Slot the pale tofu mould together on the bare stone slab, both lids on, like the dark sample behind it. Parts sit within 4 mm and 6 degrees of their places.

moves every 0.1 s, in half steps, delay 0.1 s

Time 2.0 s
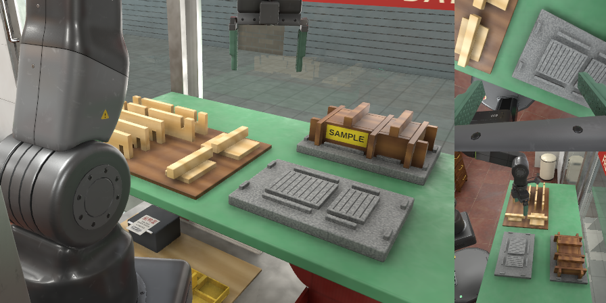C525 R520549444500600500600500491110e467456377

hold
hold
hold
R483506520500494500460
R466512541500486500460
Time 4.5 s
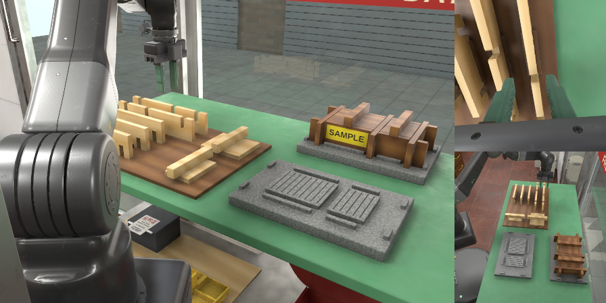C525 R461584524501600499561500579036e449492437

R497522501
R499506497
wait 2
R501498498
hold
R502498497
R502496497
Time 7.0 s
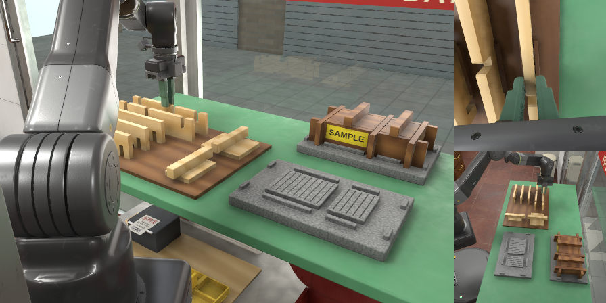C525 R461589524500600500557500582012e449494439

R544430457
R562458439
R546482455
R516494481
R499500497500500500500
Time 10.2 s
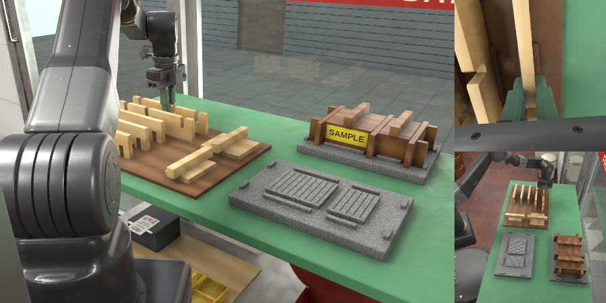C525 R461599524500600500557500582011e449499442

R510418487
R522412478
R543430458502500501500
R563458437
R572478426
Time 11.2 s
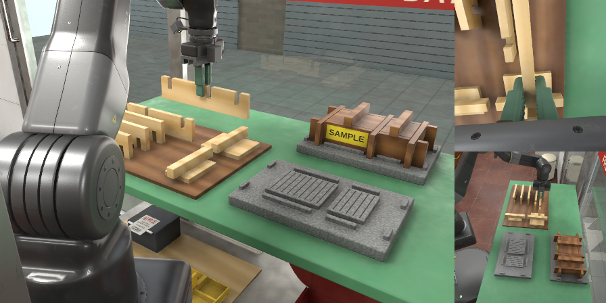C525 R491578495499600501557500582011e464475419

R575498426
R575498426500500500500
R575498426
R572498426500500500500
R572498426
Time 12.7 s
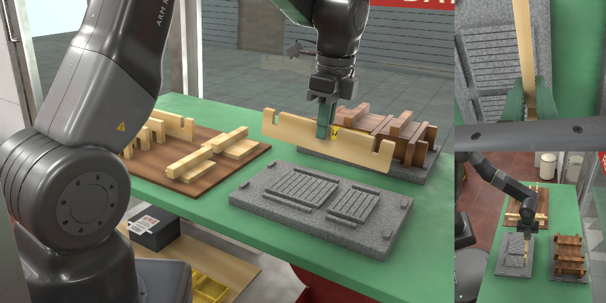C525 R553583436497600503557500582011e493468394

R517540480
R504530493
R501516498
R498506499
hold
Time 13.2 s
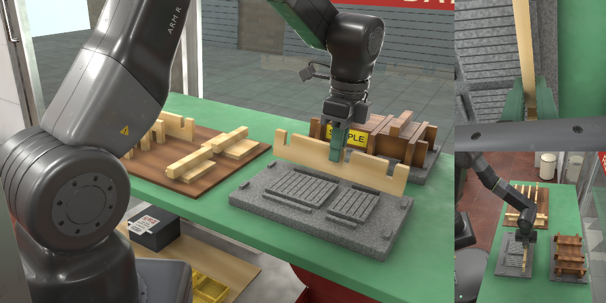C525 R556591433497600502557500582011e497471396

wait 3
R497498498
R496498500
R496498500
hold
hold
R499504497
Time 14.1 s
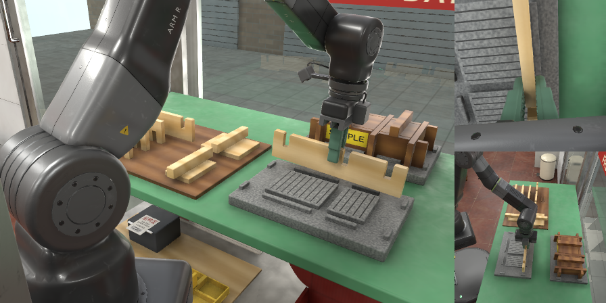C525 R555591433497600502557500582011e497471396

R499512497
R501514498
R501512498
R500510496
R500508496
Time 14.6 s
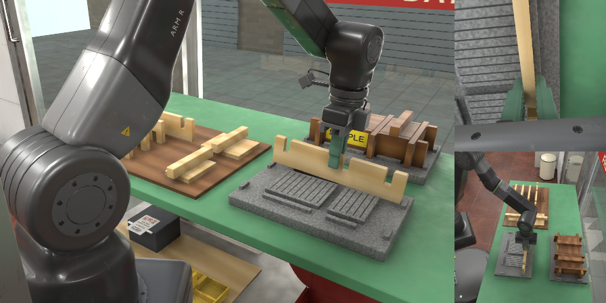C525 R556595433497600502557500582011e499473397

R498506499498498496500
R497506501
R496506500498500496500
R496504500
hold
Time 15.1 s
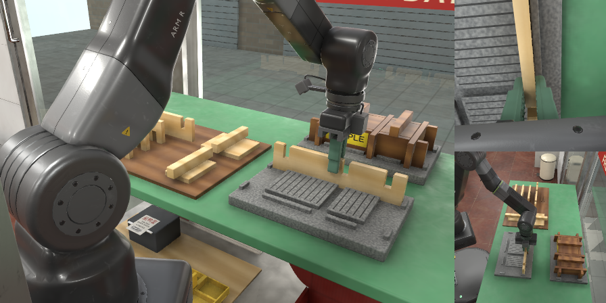C525 R556596433500600500557500582011e499473399

hold
R496500500500500500521
hold
hold
R498500499
hold
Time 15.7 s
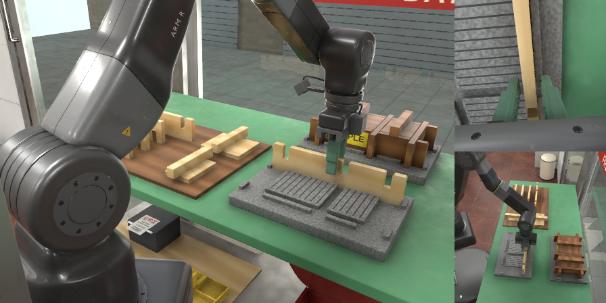C525 R555597433501600500557500582032e498473399

hold
R498494499
R498470499
R493446503
R470438519
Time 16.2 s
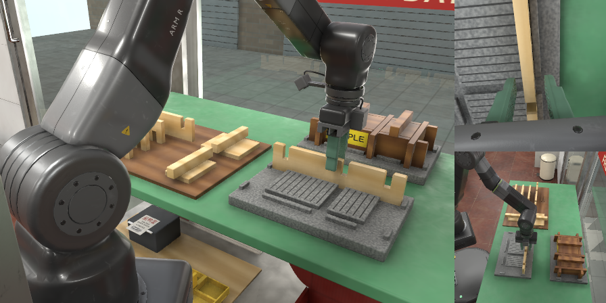C525 R555593433500600500557500582032e497472398

R444444539500500500503
R428464555
R419482561
R415494564
R415498564
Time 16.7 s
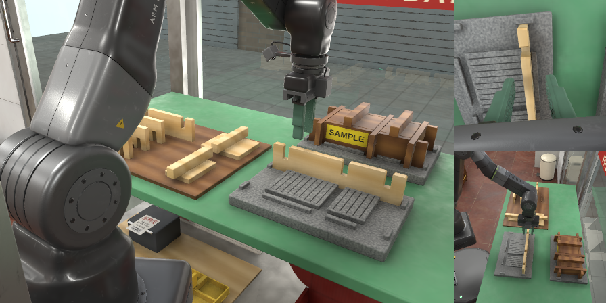C525 R538582447501600500557500582035e485467397

R415498564
R415498564
R415498564
R415498564
R415500564
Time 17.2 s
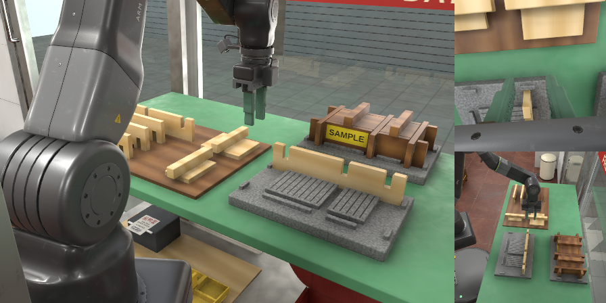C525 R515582465501600499557500582035e474467404

R416500562
R416498562
R415498564
R417498565
R417498565
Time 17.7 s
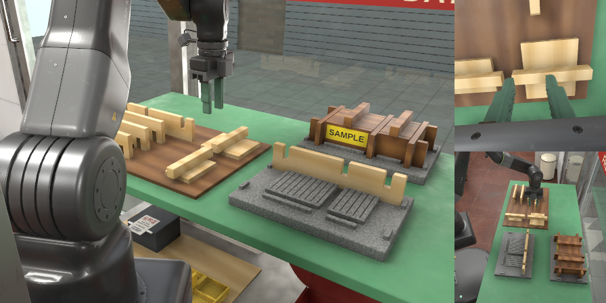C525 R491582483501600500557500582035e464470412

R416500562
R416500562
R418500563
R417500565
R418508563
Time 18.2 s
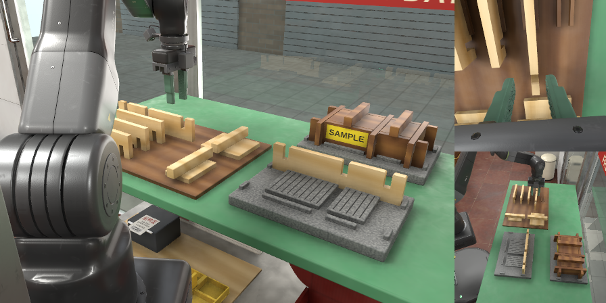C525 R468582501500600499557500582035e454477422

R423516559
R445524542
R468528523
R488518509
hold
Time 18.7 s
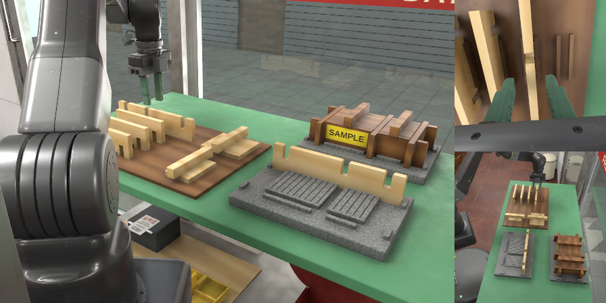C525 R452588513500600499557500582035e445486431

R502498497
hold
hold
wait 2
R504498498
hold
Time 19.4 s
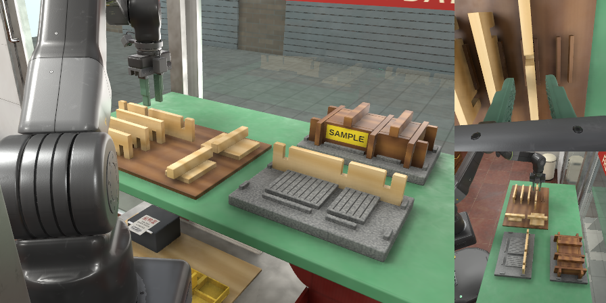C525 R453589513500600500557500582035e445486432

hold
hold
R499520497
R499540497
R501546498
R501540498502500501465
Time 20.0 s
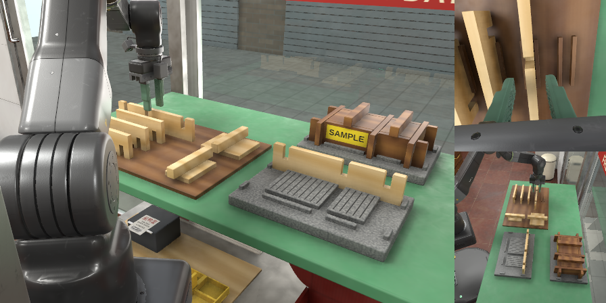C525 R453594513500600500557500582035e445489434

R501526498
R501510498
hold
hold
hold
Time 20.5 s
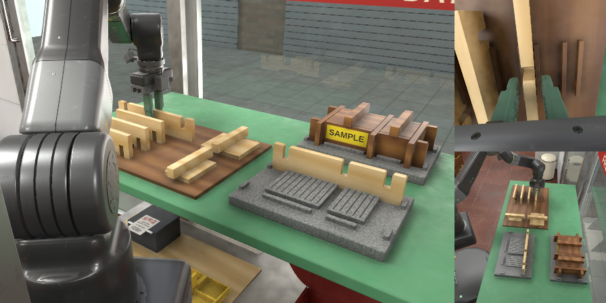C525 R453600513500600500557500582014e445490435

hold
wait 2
R501470498
R502440497
R506414490500504500500
R515406479498510499500
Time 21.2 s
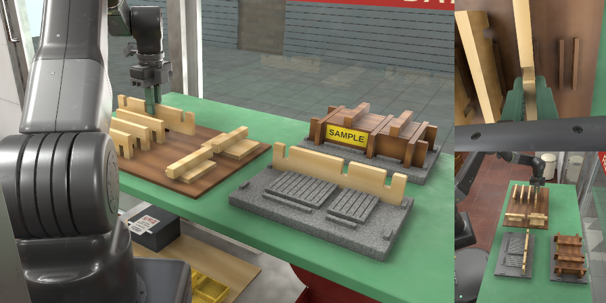C525 R453591513500600500557500582011e446485431

R534422459500530500500
R548448443500550500500
R557470432498560499500
R559486428498564499500
R559494428498564499500
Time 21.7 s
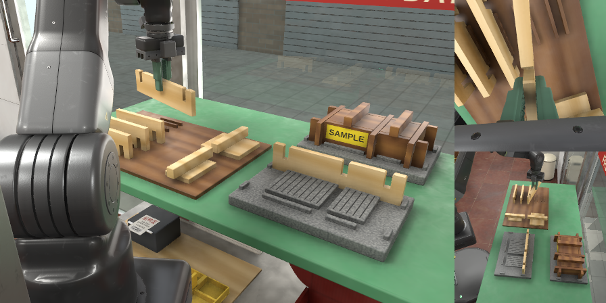C525 R463576501500600500582500558011e451475419

R559496428498562499500
R559498428498562499500
R557498427500564500500
R557498427500564500500
R556498429498562499500
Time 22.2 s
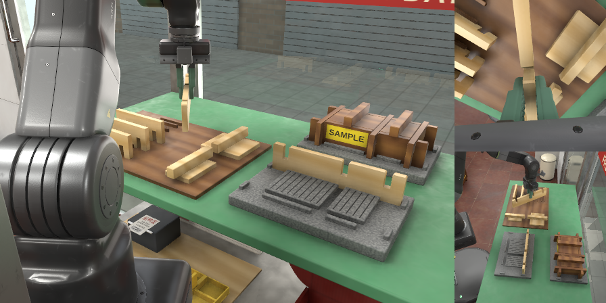C525 R481575479500600500600500493011e459465404

R556498429498562499500
R559498428498564499500
R559498428498564499500
R556498429498562499500
R556498429500562500500
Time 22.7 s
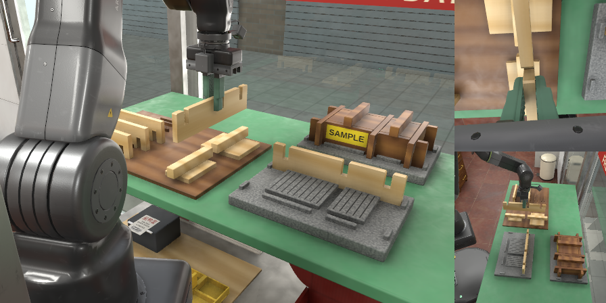C525 R498575460499600499577500436011e465461394

R557498427500564500500
R557498427498564499500
R556498429498562499500
R556498429500562500500
R556498429500564500500
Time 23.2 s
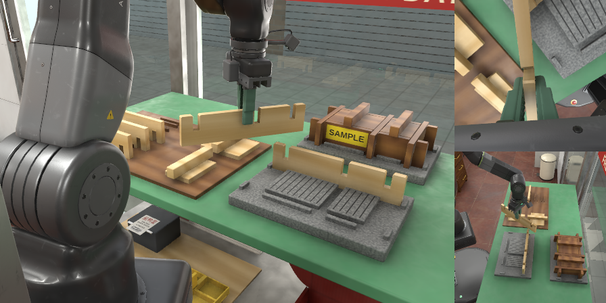C525 R512575442498600499532500405011e469458386

R558498430498564499500
R558500430498562499500
R556506429500562500500
R555512431500562500500
R552532436500552500500
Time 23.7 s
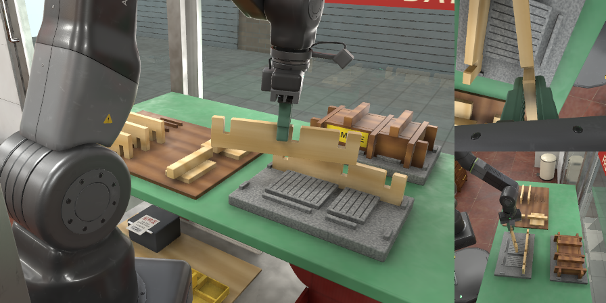C525 R529576423497600501471500404011e474457379

R547552442498540499500
R531554463498522499500
R512546484
R500532496
R498518499
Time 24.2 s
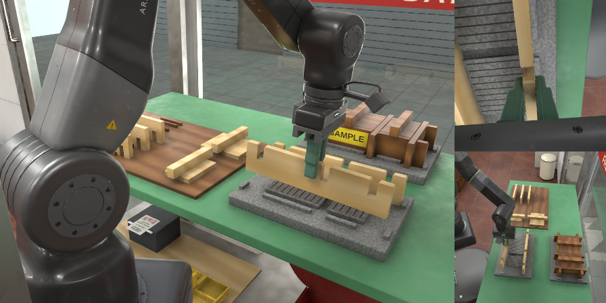C525 R540588410497600502443500418011e485461381

R497508501
hold
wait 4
R497498501
hold
R496498500
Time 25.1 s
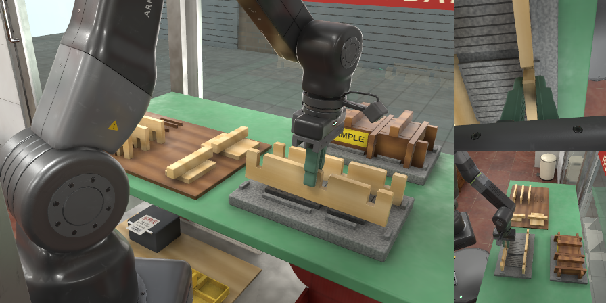C525 R539591410497600501443500418011e487462383

hold
hold
R500504500
R500512500503500499500
R500516500
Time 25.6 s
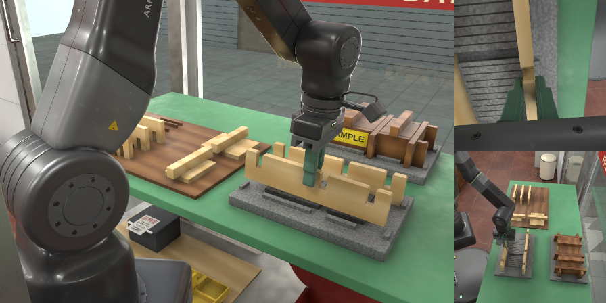C525 R539591410497600501443500418011e487462383

R501514498
R499510497
R499508497498500499500
R498506499498500496500
R497506501498500496500
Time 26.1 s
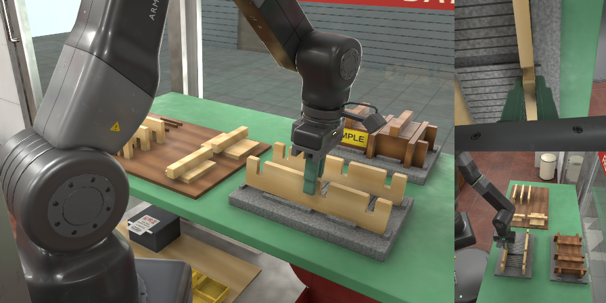C525 R540595410498600502443500418011e489463385

R497504501498500496500
R497504501498500496500
hold
hold
hold
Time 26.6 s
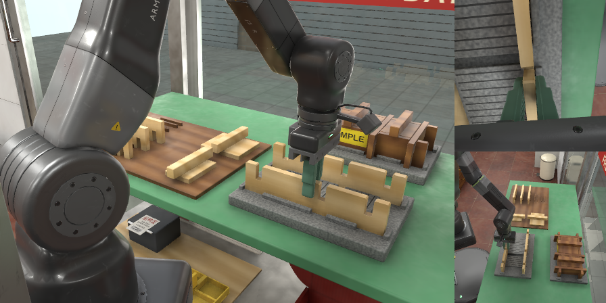C525 R539597410500600500443500418011e489464386

R498500499500500500521
hold
hold
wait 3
R498484499
R498458499
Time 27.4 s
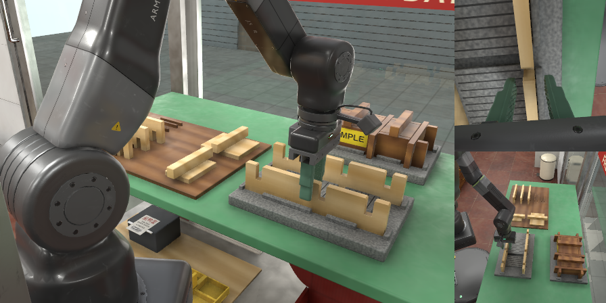C525 R539596410500600500443500418032e489463386

R484442511
R461440535
R441452556498500499503
R431472566
R426490570
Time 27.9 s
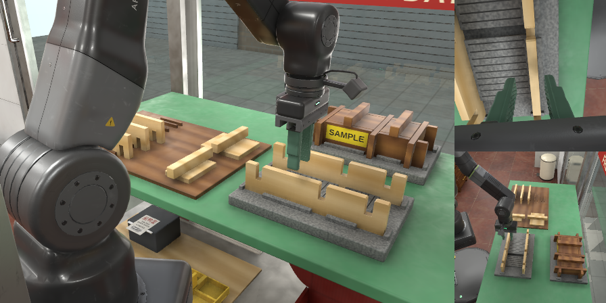C525 R532584417501600500443500418032e478459381

R423498570
R423500570502500501500
R422500572
R422500572
R424500573
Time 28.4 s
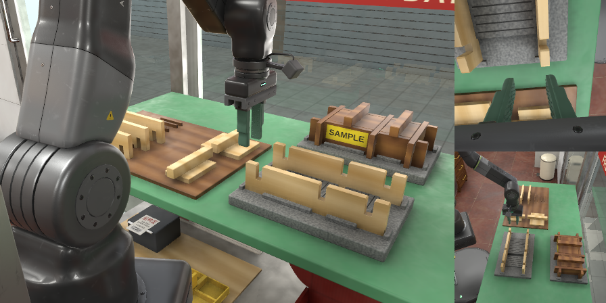C525 R509582439501600500443500418035e467459388

R425500572
R425500572
R423500570
R422500572
R424500573
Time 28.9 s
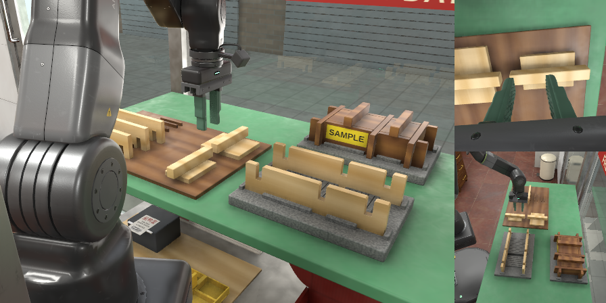C525 R488582460501600500443500418035e460462397

R425500572
R425500572
R426500570
R426500570
R423498570
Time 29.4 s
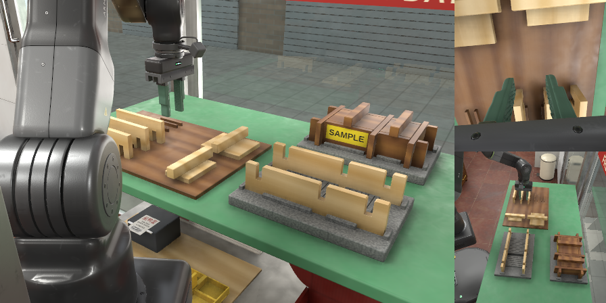C525 R468582478501600500443500418035e453466407

R423498570
R426500570
R426506570
R427514568
R438522556
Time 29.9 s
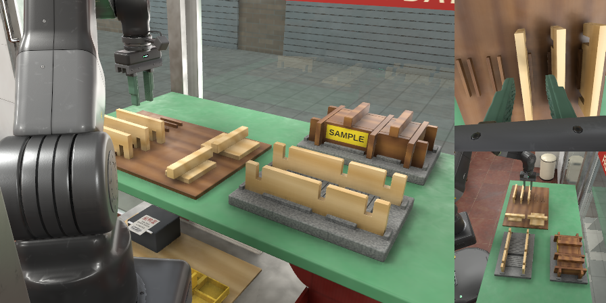C525 R447583498501600500443500418035e443475419

R462528536
R483522518
R495510504
hold
hold
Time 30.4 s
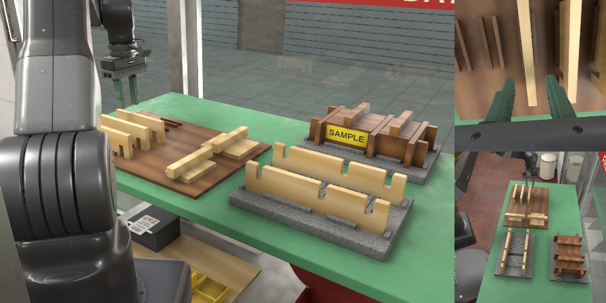C525 R437589507500600500443500418035e438483427

hold
hold
hold
R504498498
hold
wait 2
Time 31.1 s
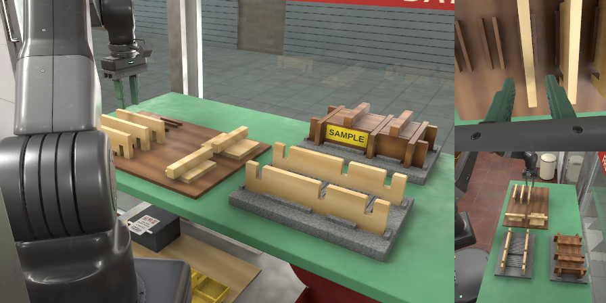C525 R438589507500600500443500418035e438483427

R506518494
R510538492
R510546492
R506540494500500500465
R502526497
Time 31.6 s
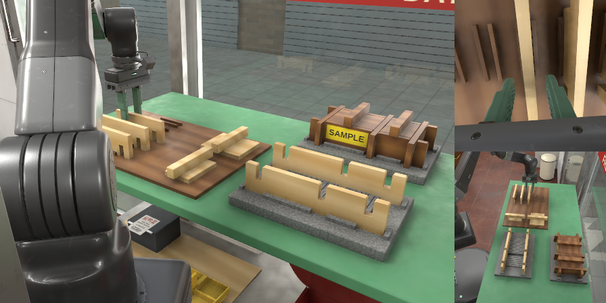C525 R439597506500600500443500418035e438485429

R501512498
hold
hold
hold
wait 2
R501470498
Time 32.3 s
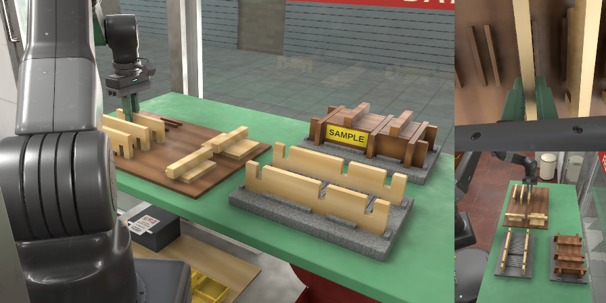C525 R439600506500600500443500418011e438487431

R502440497
R509414489500498500500
R520406482500496500500
R545422464500486500500
R566448444500476500500
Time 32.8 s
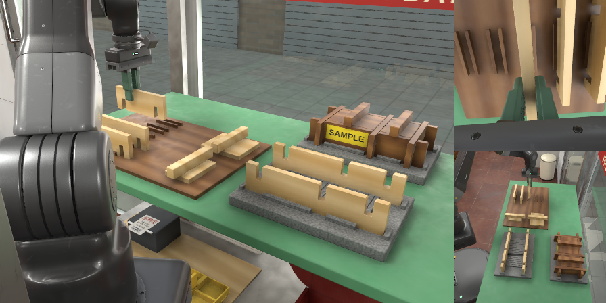C525 R444579502500600500448500415011e442476420

R579472433500472500500
R583486428498470499500
R583496428498468499500
R583498428498468499500
R584498429500470500500
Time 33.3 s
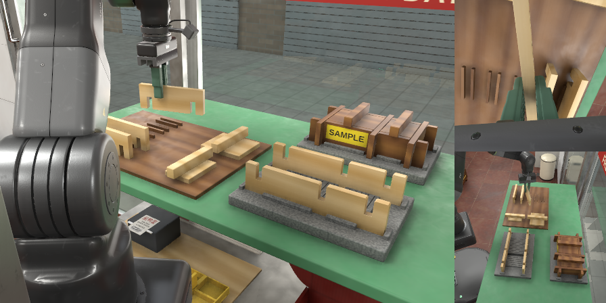C525 R465576485500600500472500404011e450468409

R583498428500470500500
R583498428498470499500
R583498428498468499500
R583498431498468499500
R581498430498470499500
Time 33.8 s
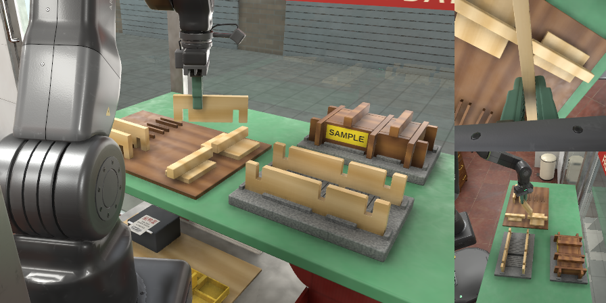C525 R488575465500600500502500400011e460462397

R583498428501470498500
R583498428501470498500
R583498428498470499500
R581500430498468499500
R583498431500468500500
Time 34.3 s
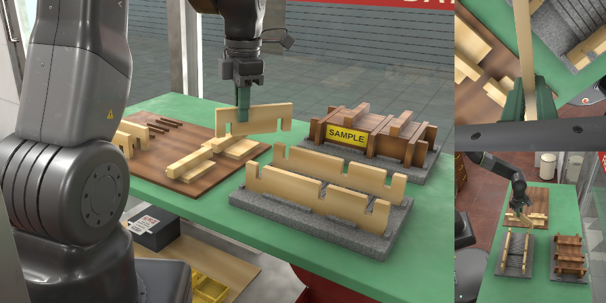C525 R514576444500600500534500406011e469459387

R583498431501470498500
R581498430499470497500
R581498430498468499500
R583500431498468499500
R583500431498470499500
